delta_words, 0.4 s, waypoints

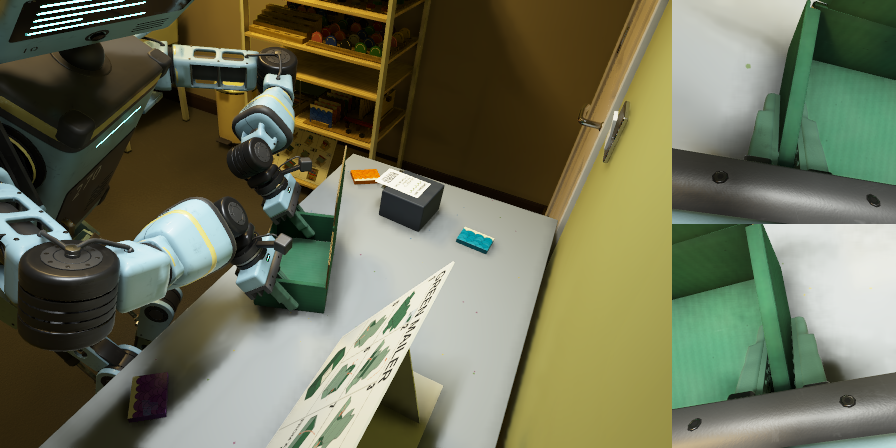R -36 681 634, 59 81 -4, -10 2 -99, 14. L -13 677 841, 61 79 -7, -10 -1 -100, 9. Base. Camera 705, 4 62 79, 100 -7 0

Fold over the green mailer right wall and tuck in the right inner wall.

R right 4 up 12 near 1 tipnear 2 cw 1 tipright 2 open 6 L up 13 near 1 tipright 1 open 14 B500500500
